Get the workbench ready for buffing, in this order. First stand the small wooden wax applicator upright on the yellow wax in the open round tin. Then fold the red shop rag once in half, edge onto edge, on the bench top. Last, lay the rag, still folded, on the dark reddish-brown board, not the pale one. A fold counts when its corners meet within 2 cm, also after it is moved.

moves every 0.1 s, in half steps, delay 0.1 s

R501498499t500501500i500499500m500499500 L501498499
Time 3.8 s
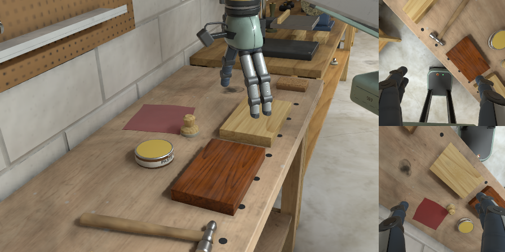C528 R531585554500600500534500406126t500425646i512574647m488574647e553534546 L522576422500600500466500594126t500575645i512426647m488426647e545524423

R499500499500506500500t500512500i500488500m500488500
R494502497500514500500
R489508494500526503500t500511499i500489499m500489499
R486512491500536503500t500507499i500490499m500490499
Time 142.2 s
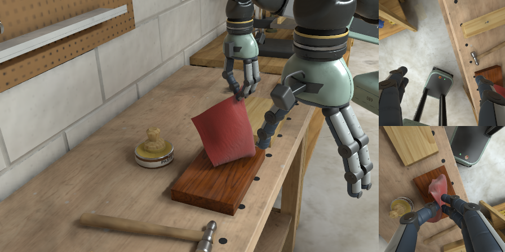C528 R527597474502600499571498429000t500491646i512506648m488504648e549544481 L537575364500600500433500575126t500575645i512426647m488426647e558523374

hold
hold
hold
hold
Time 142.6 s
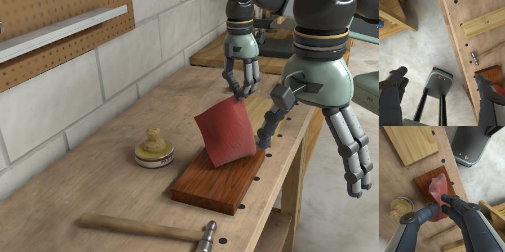C528 R527597474502600499571498429000t500491646i512506648m488504648e549544481 L537575364500600500433500575126t500575645i512426647m488426647e558523374

hold
hold
hold
hold
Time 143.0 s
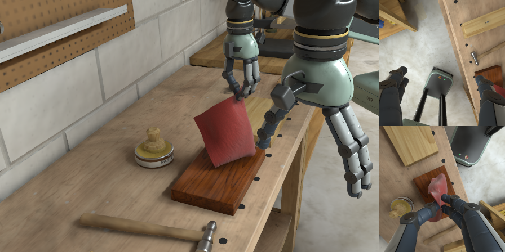C528 R527597474502600499571498429000t500491646i512506648m488504648e549544481 L537575364500600500433500575126t500575645i512426647m488426647e558523374

hold
hold
hold
hold
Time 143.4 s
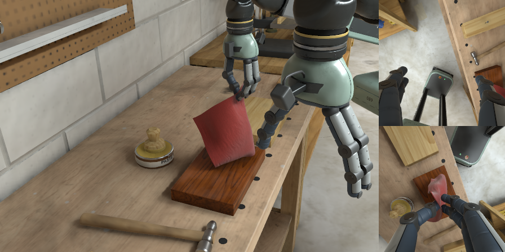C528 R527597474502600499571498429000t500491646i512506648m488504648e549544481 L537575364500600500433500575126t500575645i512426647m488426647e558523374

hold
hold
hold
hold
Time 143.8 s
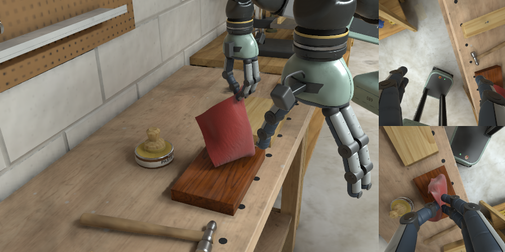C528 R527597474502600499571498429000t500491646i512506648m488504648e549544481 L537575364500600500433500575126t500575645i512426647m488426647e558523374

hold
hold
hold
hold
hold
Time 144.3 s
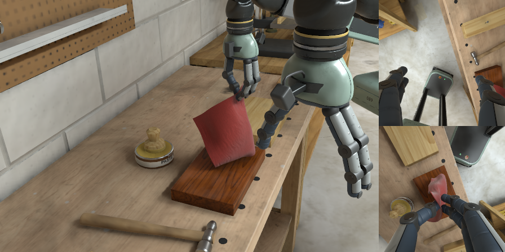C528 R527597474502600499571498429000t500491646i512506648m488504648e549544481 L537575364500600500433500575126t500575645i512426647m488426647e558523374

hold
hold
hold
hold
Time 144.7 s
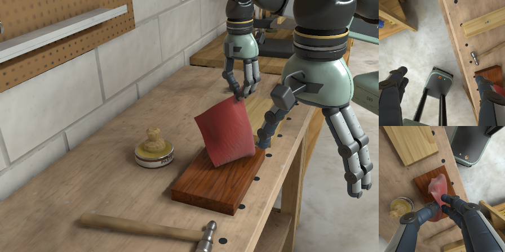C528 R527597474502600499571498429000t500491646i512506648m488504648e549544481 L537575364500600500433500575126t500575645i512426647m488426647e558523374

R494490514500504500500
R486480532500510500500
R476466559500518500500
R470458578500522500500
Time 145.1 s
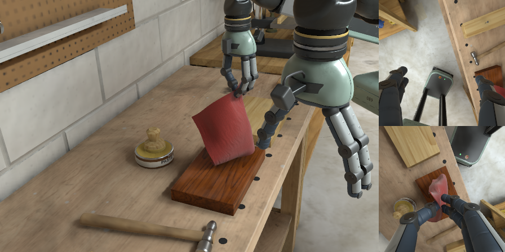C528 R525595478502600499567498426000t500491646i512506648m488504648e547542485 L537575364500600500433500575126t500575645i512426647m488426647e558523374

R464454592500526500500
R462454599501528501500
R459458605503528500500
R460468609504528502500
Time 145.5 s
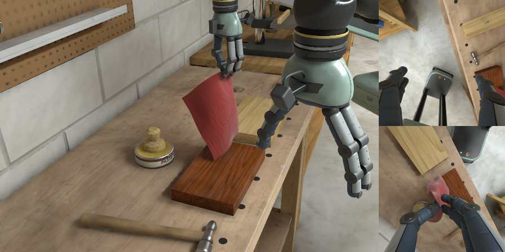C528 R519587495501600499554498416000t500491646i512506648m488504648e541535499 L537575364500600500433500575126t500575645i512426647m488426647e558523373

R460478612504526502500
R463486612504524502500
R463492612504524502500
R463496612507522502500
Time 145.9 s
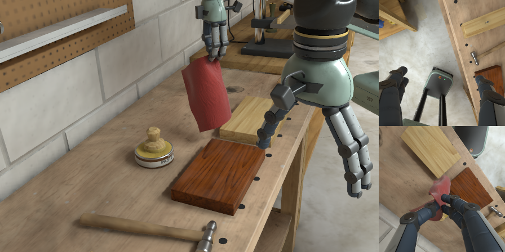C528 R512584514501600500541500409000t500491646i512506648m488504648e535533514 L537575364500600500433500575126t500575645i512426647m488426647e558523373

R462500614507522502500
R462500614507522502500
R462500614506522503500
R462500614506522503500
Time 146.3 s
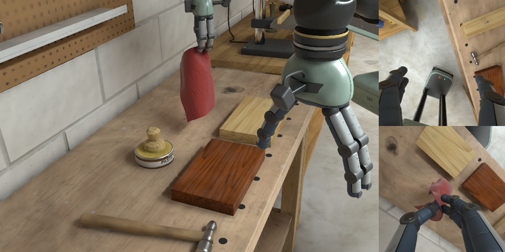C528 R505585534500600504528504404000t500491646i512506648m488504648e528532529 L537575364500600500433500575126t500575645i512426647m488426647e558523374

R462500614507522504500
R462502611508522503500
R463504607510522505500
R463508601510520507500
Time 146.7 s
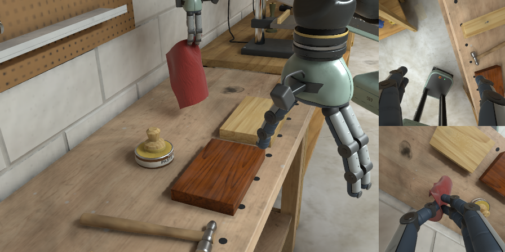C528 R498585554499600508515508401000t500491646i512506648m488503648e522532544 L537575364500600500433500575126t500575645i512426647m488426647e558523374

R465512594512516510500
R467516587512514513500
R465518583517512515500
R465522577517512515500
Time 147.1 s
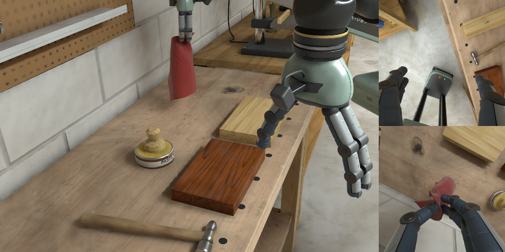C528 R492588570494599515505516401000t500491646i512506648m488503647e518535554 L537575364500600500433500575126t500575645i512426647m488426647e558523374

R467534559515510513500
R472544535514510509500
R482548498508506503500
R491548470504504496500
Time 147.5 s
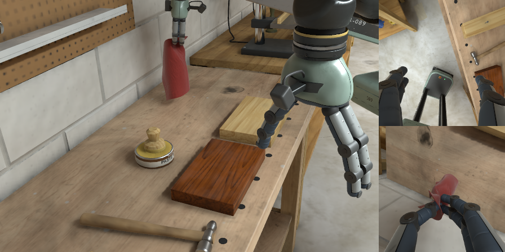C528 R486595578489597524498524403000t500492646i512506648m488503648e516542556 L537575364500600500433500575126t500575645i512426647m488426647e558523374

R498546452500500492500
R500546448499500490500
R501546446499500490500
R501544446497500491500
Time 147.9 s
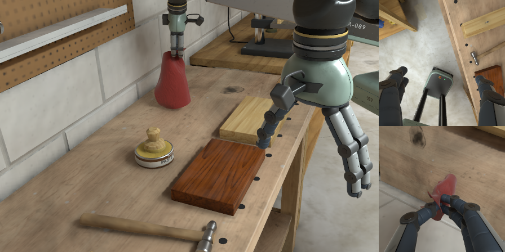C528 R486604570495597524499524403000t500492646i512506648m488503648e513549549 L537575364500600500433500575126t500575645i512426647m488426647e558523374

R501544446497500491500
R500542445497500491500
R500542448497502494500
R501540449
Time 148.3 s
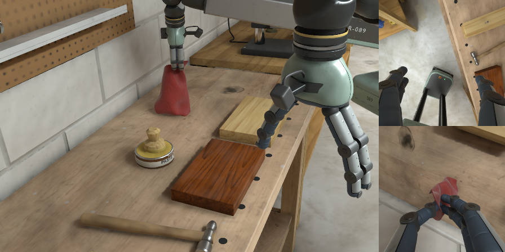C528 R486612560500597523500523403000t500492646i512506648m488503648e511556541 L537575364500600500433500575126t500575645i512426647m488426647e558523374

R501536452497502497500
R501534452
R501534452497502500500
R501534452497502500500
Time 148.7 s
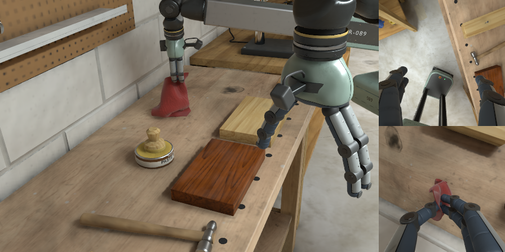C528 R486618552501598521499521402000t500492646i512506648m488503648e510562535 L537575364500600500433500575126t500575645i512426647m488426647e558523374

R503534451497504500500
R501534452
R503530456497502500500
R502526462
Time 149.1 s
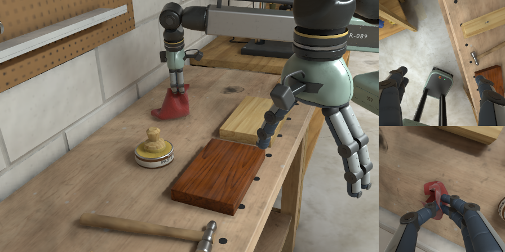C528 R486624544501598520497520402000t500492646i512506648m488503648e510567528 L537575364500600500433500575126t500575645i512426647m488426647e558523374

R502516476499502501500
hold
hold
hold
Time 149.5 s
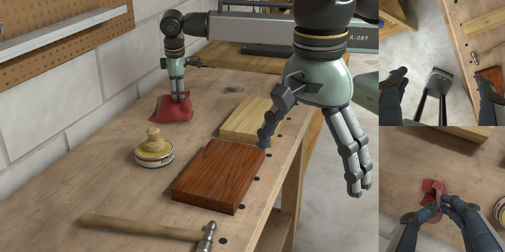C528 R487627541501598519496519402000t500492646i512506648m488503648e511569526 L537575364500600500433500575126t500575645i512426647m488426647e558523374

hold
hold
hold
hold
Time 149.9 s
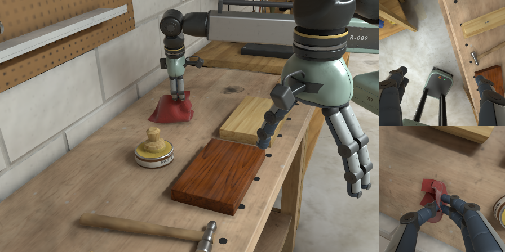C528 R487627541501598519496519402000t500492646i512506648m488503648e511569526 L537575364500600500433500575126t500575645i512426647m488426647e558523374

hold
hold
hold
hold
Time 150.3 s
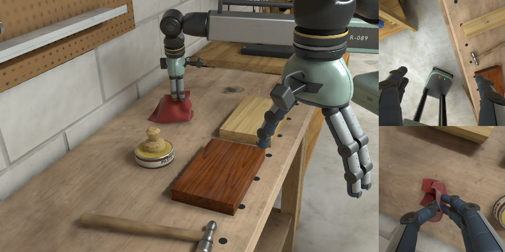C528 R487627541501598519496519402000t500492646i512506648m488503648e511569526 L537575364500600500433500575126t500575645i512426647m488426647e558523374

hold
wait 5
R506504494507502499500
R513510488514506498500
R522520479524512496500
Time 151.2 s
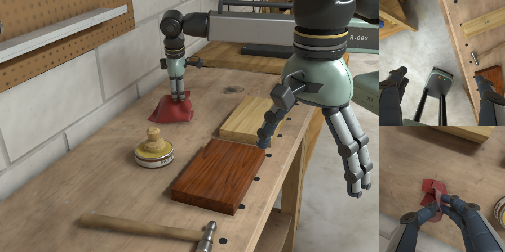C528 R487628540502597523495523403000t500492646i512506648m488503648e511570524 L537575364500600500433500575126t500575645i512426647m488426647e558523374

R528526474531516495500
R532530470537518495500
R532532470540520495500
R533532474540518495500
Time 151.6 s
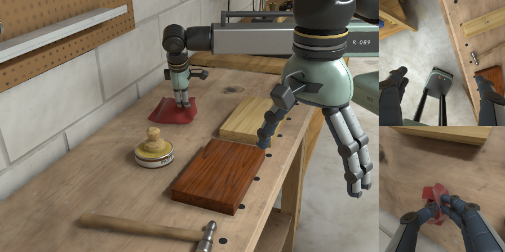C528 R492633536508591541487542410000t500492646i512506648m488503648e513577511 L537575364500600500433500575126t500575645i512426647m488426647e558523374

R532534478538518494500
R534534484534516492500
R533534488533516491500
R533534491533514491500
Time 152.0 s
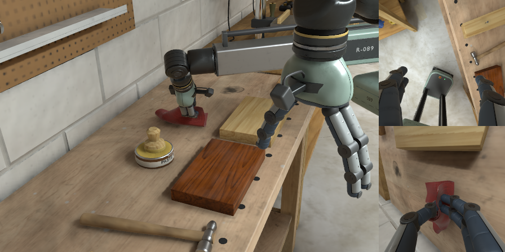C528 R498639533516579559480561423000t500492646i512506648m488503648e513588500 L537575364500600500433500575126t500575645i512426647m488426647e558523374

R530532494531514492500
R527530496526512492500
R521524496521510493500
R514514498513506496500
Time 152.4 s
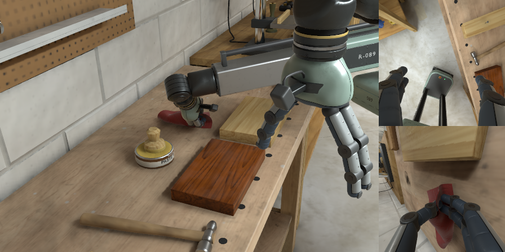C528 R503644532524568569478574436000t500492646i512506648m488503648e513599493 L537575364500600500433500575126t500575645i512426647m488426647e558523374

R507504499
hold
hold
hold
R500494500494496503500
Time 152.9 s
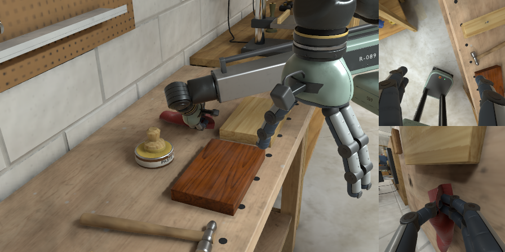C528 R504645532526566571478576438000t500492646i512506648m488503648e513601492 L537575364500600500433500575126t500575645i512426647m488426647e558523374

R501488501487492507500
R503480500478484512500
R503474500473480515500
R503470500468476516500
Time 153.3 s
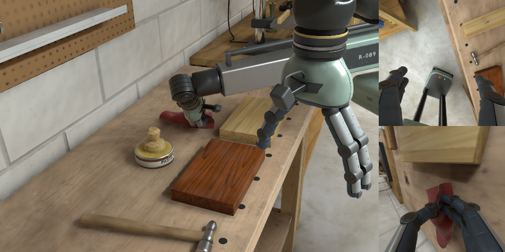C528 R504642532517574565479567429000t500492646i512506648m488503648e519594495 L537575364500600500433500575126t500575645i512426647m488426647e558523374

R501468501466476516500
R501470501466474516500
R501472504466474516500
R503474506466474516500
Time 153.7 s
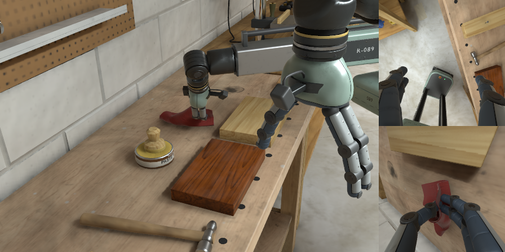C528 R504638532500587550485549414000t500492646i512506648m488503647e529584503 L537575364500600500433500575126t500575645i512426647m488426647e558523373

R503476509466476513500
R503476511464474512500
R501478513463474510500
R501478516463474510500
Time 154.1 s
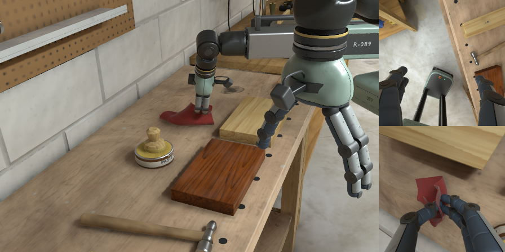C528 R504634533487595529496529404000t500492646i512506648m488503647e537577515 L537575364500600500433500575126t500575645i512426647m488426647e558523374

R501480516464474509500
R500480517464474509500
R500480517466476508500
R500484514470480506500
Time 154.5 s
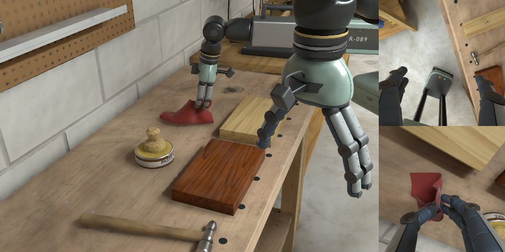C528 R503631535479598506510508401000t500492646i512506648m488503647e541573528 L537575364500600500433500575126t500575645i512426647m488426647e558523373

R500488511477484505500
R500492506487490504500
hold
hold
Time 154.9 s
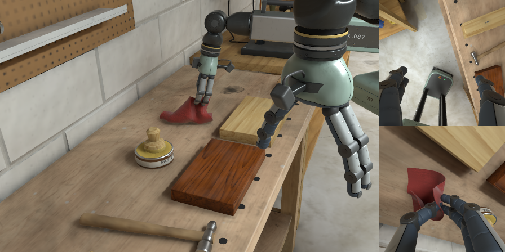C528 R503630536477597494518498402000t500492646i512506648m488503647e542572535 L537575364500600500433500575126t500575645i512426647m488426647e558523374

hold
hold
R497492497500492503500
R493486493500484508500
R488478490502472514500
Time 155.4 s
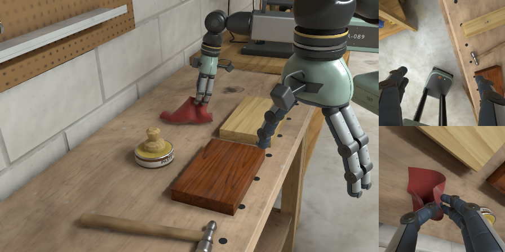C528 R503629536476597494520498402000t500492646i512506648m488503647e542571535 L537575364500600500433500575126t500575645i512426647m488426647e558523374

R483474485502466520500
R482470484504460521500
R482470484504460521500
R485474487501464518500
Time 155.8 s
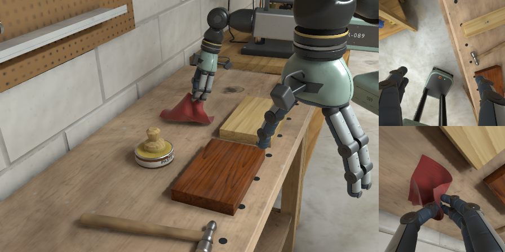C528 R500625534467594489539503408000t500492646i512506648m488503647e544569535 L537575364500600500433500575126t500575645i512426647m488426647e558523374

R488480490500472514500
R493488493500484508500
hold
R500496497
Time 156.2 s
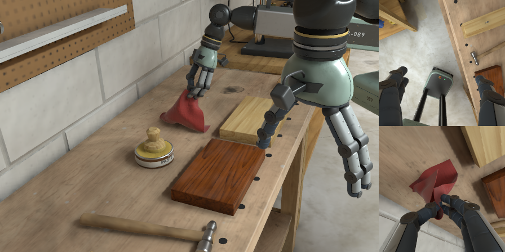C528 R497622532462591484553507415000t500492646i512506648m488503647e545568536 L537575364500600500433500575126t500575645i512426647m488426647e558523374

hold
hold
hold
hold
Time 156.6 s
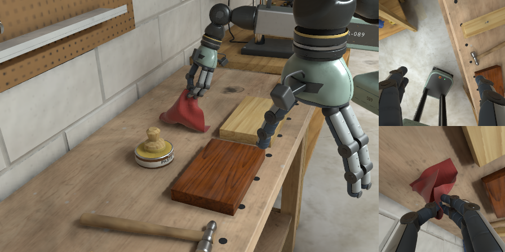C528 R497622532462591484553508415000t500492646i512506648m488503647e545568536 L537575364500600500433500575126t500575645i512426647m488426647e558523374

hold
R500488506503498494500
R500474511506498489500
R500456517510498479500
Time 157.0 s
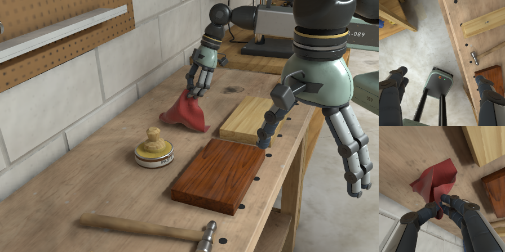C528 R497621532463592485553507416000t500492646i512506648m488503647e544566536 L537575364500600500433500575126t500575645i512426647m488426647e558523374

R499442523512496472500
R498428532515496464500
R499418542515494461500
R503418552517494462500
